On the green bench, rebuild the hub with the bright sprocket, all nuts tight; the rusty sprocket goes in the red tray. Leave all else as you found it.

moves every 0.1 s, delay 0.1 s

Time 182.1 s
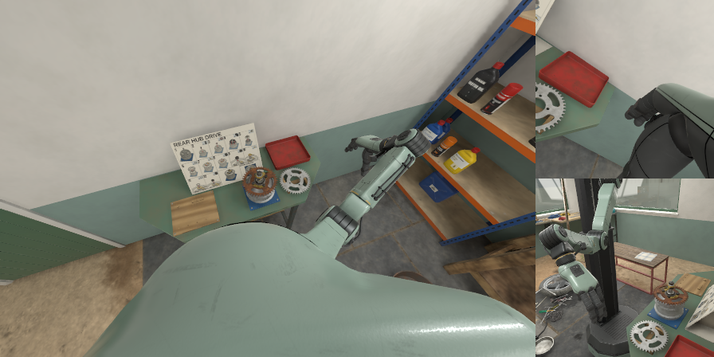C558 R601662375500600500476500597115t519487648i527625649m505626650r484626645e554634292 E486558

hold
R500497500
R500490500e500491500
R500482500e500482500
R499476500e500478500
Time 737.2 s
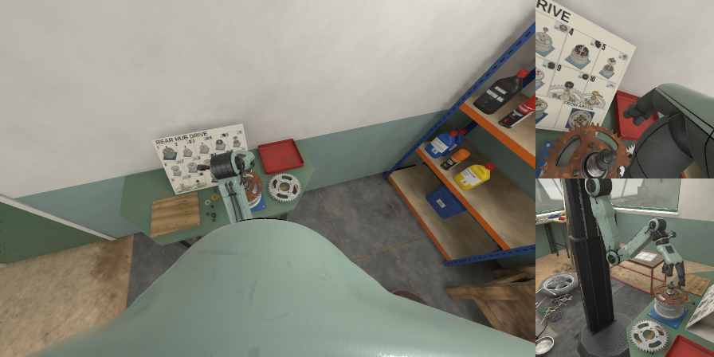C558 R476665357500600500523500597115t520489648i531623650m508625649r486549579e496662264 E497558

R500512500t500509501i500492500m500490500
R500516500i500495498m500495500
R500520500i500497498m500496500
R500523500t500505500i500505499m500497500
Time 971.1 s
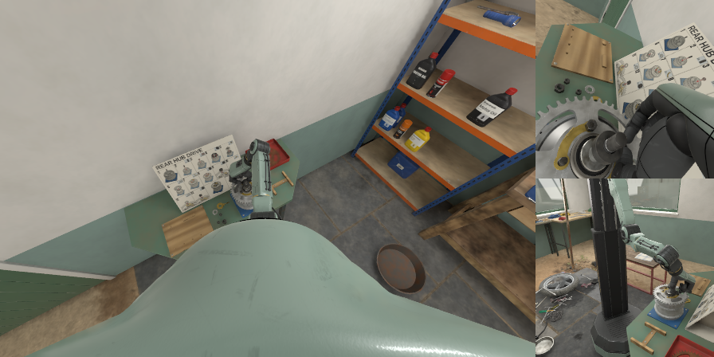C558 R470711375509600500400509497000t522542629i525568631m508553578r487551569e500650295 E497558

R501500500t500504498i500496498m500500499
R501499500t499500500i501500500m500499502r500500501
R500498499500488500500t500499500i500501500
R499497499500470500500i500501500
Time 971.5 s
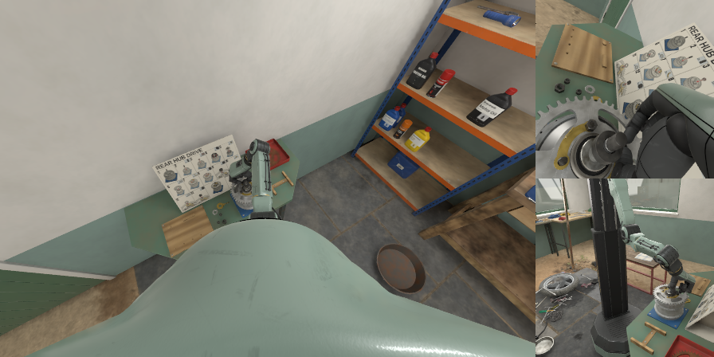C558 R470711375509600501401509495000t522542629i525569632m508552578r487551569e500649297 E497558

R498498499500459500500t501498500i500501500
R498499499500456500500t500496500i499505500m500500505r500498505
R498500498500456500500t500498500i499504499m500500506
R499501498499457500500m500500507r500499506
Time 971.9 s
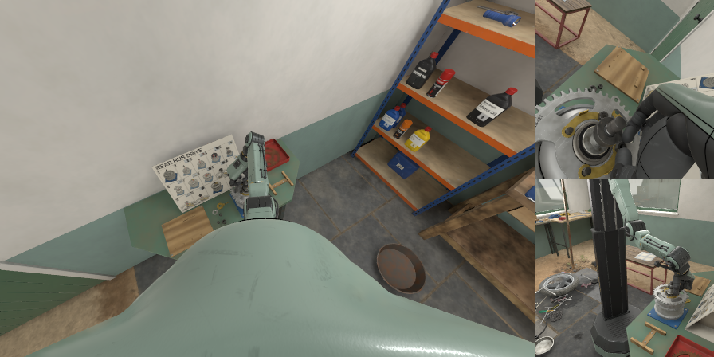C558 R469711375507600506421509439004t522539629i524572631m508552581r487550572e495639310 E497558

R500502497499458500500m500500505r500499505
R500501498500465500500m499500504r500499504
R500501499500481499500t500501500r500500503
Rm500500502
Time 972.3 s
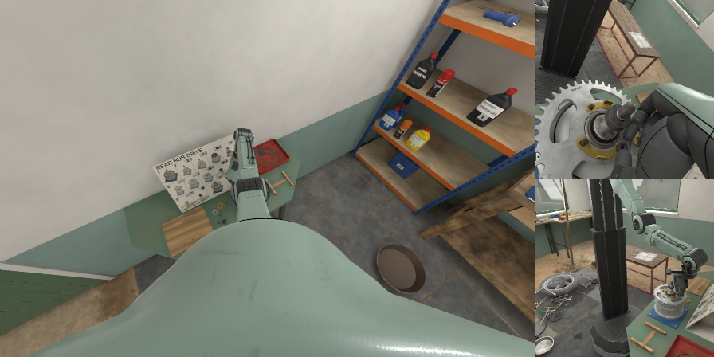C558 R469712374502600509466509406005t522539629i524574631m508552588r487548578e489631318 E497558

Rr500500501
R500499500
Rt500502500i500497500
R500500500500501500500t500505500i500495500
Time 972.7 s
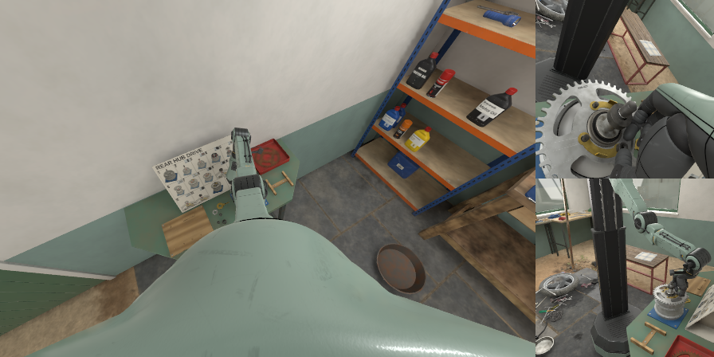C558 R469712374503600509467509406004t522539629i524574631m508552589r487548580e489630318 E497558

R500501500500502500500i501495500
R500500500500502500500t500499500i501495500
R500500499500504500500t500498499i500498500
R500501500500509500500t500503498i500498498m500501499r500500499
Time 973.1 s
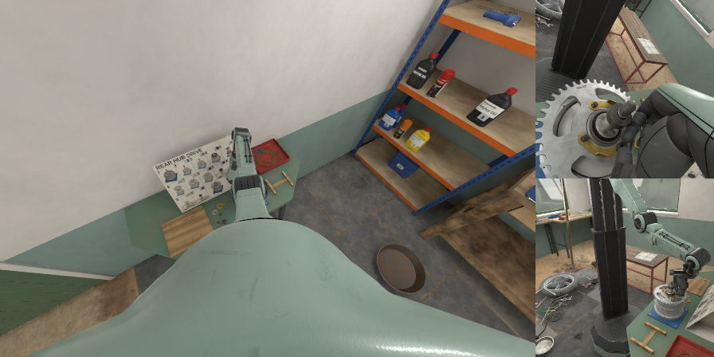C558 R469712374503600509465509407000t522541629i525569631m508552589r487548580e489631318 E497558

R500501501500518500500t501504498i501497498m500500497r500500497
R500500502500530500500t501505498i501496498m500500496
R501500502500540500500t501505498m500500496r500500496
R502500502500544501500t501506498i501495498m500500496r500500497
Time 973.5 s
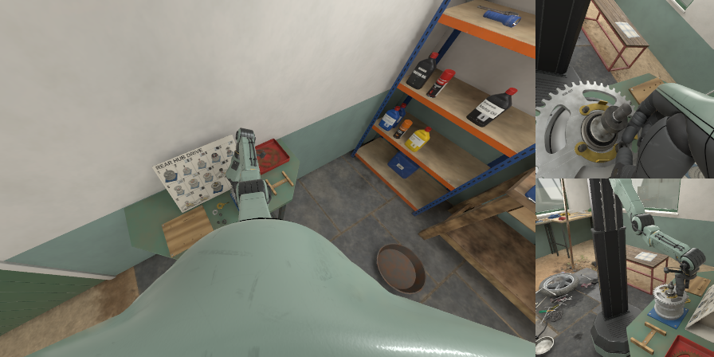C558 R469712374506600507435509425000t522541629i525569631m508552586r487548577e494637312 E497558

R502501502501545501500t501506497m500500496r500500497
R502501502501544500500t501507497i501494497m500500497r500501497
R502501501500541500500i501493497m500500497r500501497
R502501501500525501500
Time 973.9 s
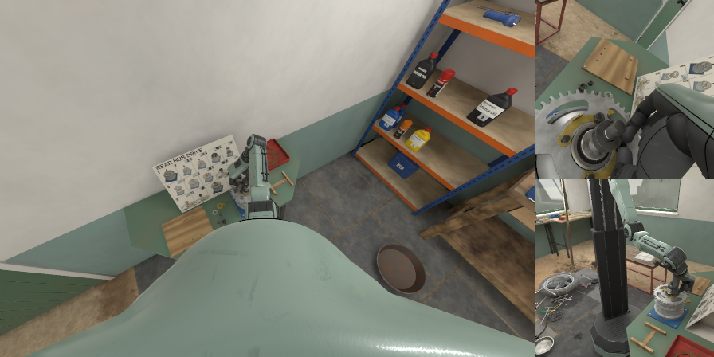C558 R470712375509600502402509482000t522542629i525569631m508552581r487549573e500649298 E497558

R501501500501509501500t501508496i501492496m500501497r500501498
hold
Rt501509495i501491495m500501497r500501498
Rt501507497i501493497
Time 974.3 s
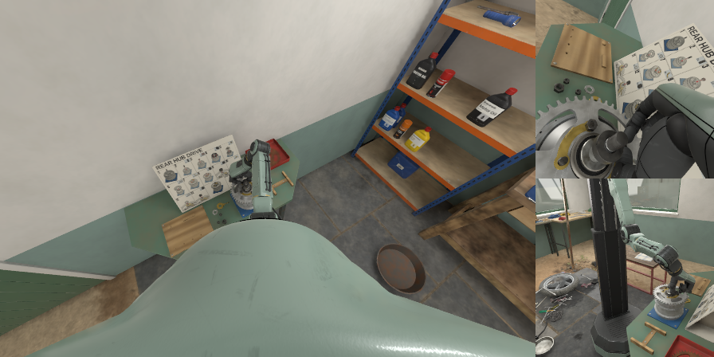C558 R470712375508600501400508498000t522542629i525569631m508553578r487550570e500650295 E497558

R500499500t500502499i500498499m500500501r500499500
R500498500500496499500t500499500i501500500r500499501
R499497499500481499500i500501500
R499497499500465500500t500498500i500501500
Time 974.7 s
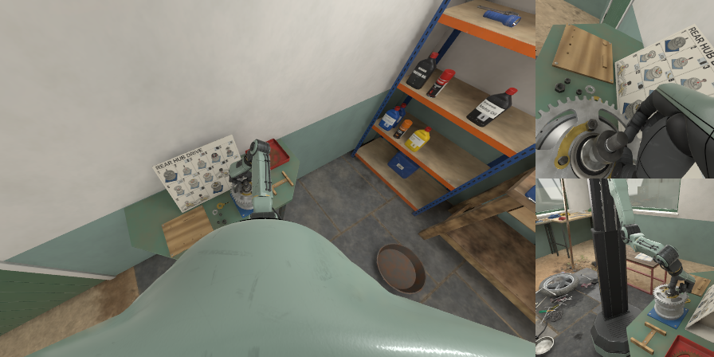C558 R470711375509600502401509491001t522542629i525569631m508553578r487550570e499648298 E497558

R499498499500458500500i499502500r500500501
R499500499499456500500t500498500i499504500m500499505r500499505
R499501498499456500500m500499507r500499506
R499501498499457500500m500500507r500499506
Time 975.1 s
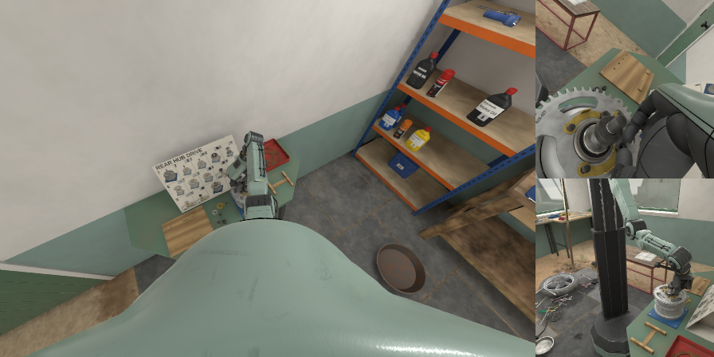C558 R469711375506600507426509434004t522540629i524572631m508553581r487549573e494637312 E497558

R499502497500458499500m500500506r500500504
R500501498500471499500m500500503r500500503
R500500499499488500500m500500502
hold
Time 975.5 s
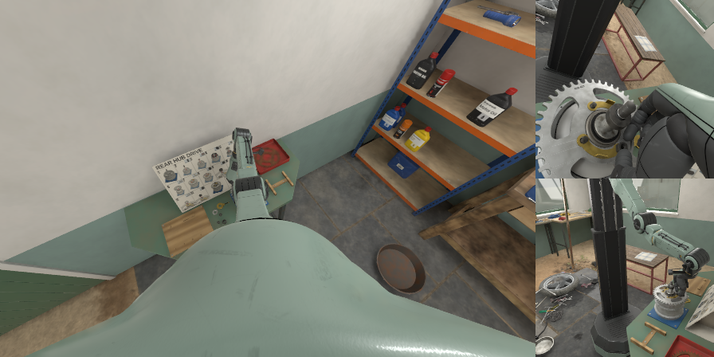C558 R469712374502600509467509406005t522539629i524574631m508552588r487548579e489630318 E497558

Rm500500501r500500501
hold
hold
R500500500501501499500t501503500i501497500
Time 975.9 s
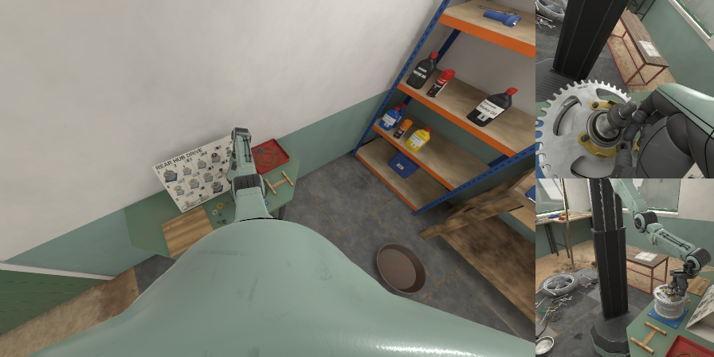C558 R469712374502600508467508406005t522539629i524574631m508552589r487548580e489630319 E497558

Rt501505500i501494500
R500500500500502500500
R500500501500503500500t500499499i500494499
R500501500500507500500t500500499i500498499
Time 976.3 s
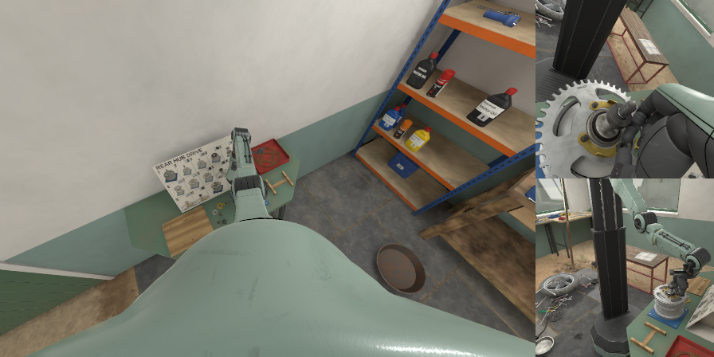C558 R469712374503600509465509407000t522541630i525569631m508552589r487548580e489631318 E497558

R500500501500514500500t501504497i501495497m500500498r500500498
R500500502500527500500t501508497i501493496m500500496r500500496
R501501502500539501500t501509496i502492495
R502501503500544501500t501510496i502491495m500500496r500500496
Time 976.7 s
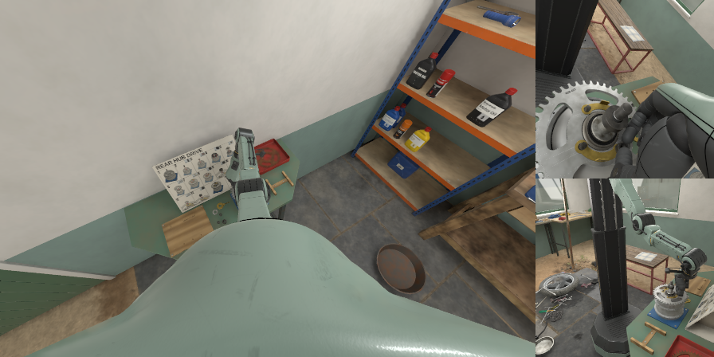C558 R469712374506600507438509422000t522541629i524568631m508552586r487548577e494637313 E497558

R502501503500544500500m500500496r500500497
R502501502501544500500m500500496r500500497
R502501501501544500500m500500496r500501497
R502501501500531501500
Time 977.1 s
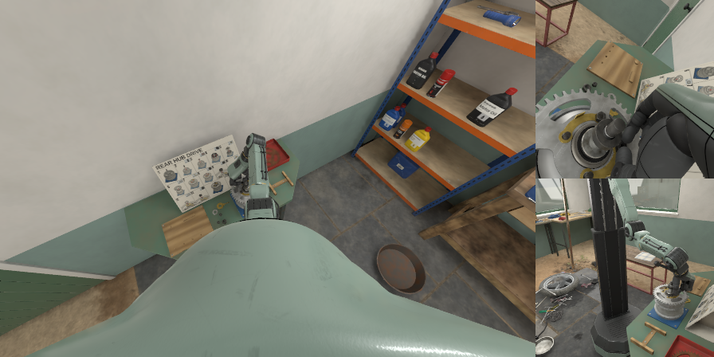C558 R470712375509600502403510478000t522542629i525569631m508553581r487549573e500648298 E497558

R502501500500513501500m500500496r500501497
R501501500
Rm500501497r500501497
Rt501508496i501491495
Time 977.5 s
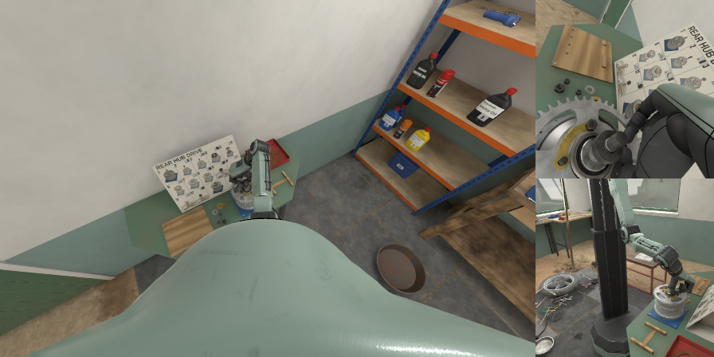C558 R470712375509600500400509497000t522542629i525569631m508553577r487550570e500650295 E497558

R501500500t500504498i500496498m500501500r500501500
R500498500t500499500i501500500m500499501r500499502
R500497500500487500500i500501500
R499497499500468500500m500499501
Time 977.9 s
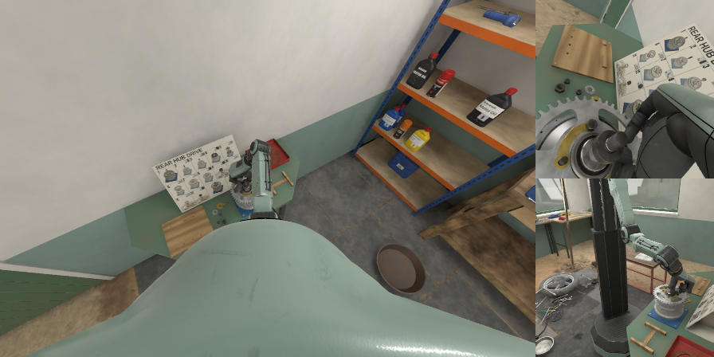C558 R470711375509600501401509494000t522542629i525569631m508553577r487550570e500649297 E497558

R498498498500458500500t500498500i500502500
R498500498500456500500t500497500i500504500m500500504r500500503
R498501498500457500500t500498500m500500507r500499506
R499501498500457499500i499502499m500500507r500499507
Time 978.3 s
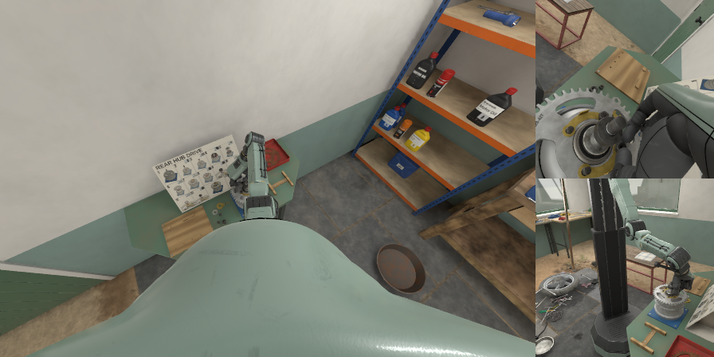C558 R469711374506600506422509438004t522539629i525572631m508552580r487549572e495638311 E497558

R500501498499458499500m499500507r500499505
R500501498499466500500m499500505r500500503
R500501499500483500500m500500503r500500502
R500500499500495499500t500501500m500500502
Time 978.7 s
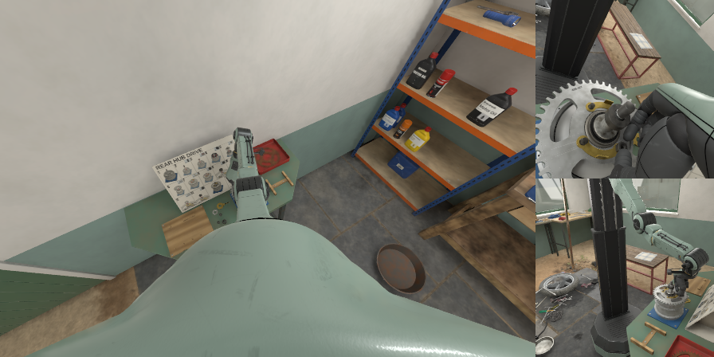C558 R469712374502600508466509406005t522539629i524574630m508552588r487548578e489631318 E497558

hold
hold
hold
R500501501500501500500t500501500i500499500
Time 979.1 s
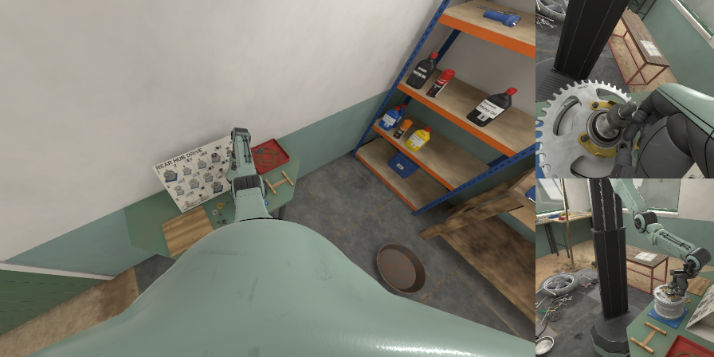C558 R469712374503600509468509406004t522539629i524574630m508552589r487548579e488630318 E497558

R500501500500502500500t500504500i501495500
R500500500500502500500t500504500
R501500500500503500500t500501500i501495500
R500500500500508500500t500499499i500495500
